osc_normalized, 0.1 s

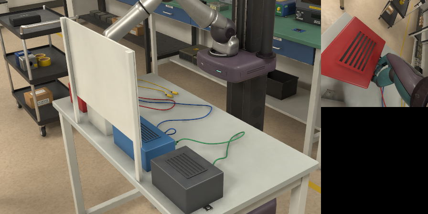R 569 -210 54, -5 34 -94, -14 -93 -33, 5, tips 12 35 124, 23 55 126, 5 55 125, -11 43 56, -22 42 51. Base. Camera 1285 1390 825, -48 -76 -45, -83 55 -5

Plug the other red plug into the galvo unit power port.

[0.012, -0.001, 0.006, 0.000, 0.000, 0.000, 1.00, 0.000, 0.000, 0.000, 0.000, 0.000, 0.000, 0.000, 0.000, 0.000, 0.000, 0.000, 0.000, 0.000, 0.000, 0.000, -0.001, 0.000, -0.001]
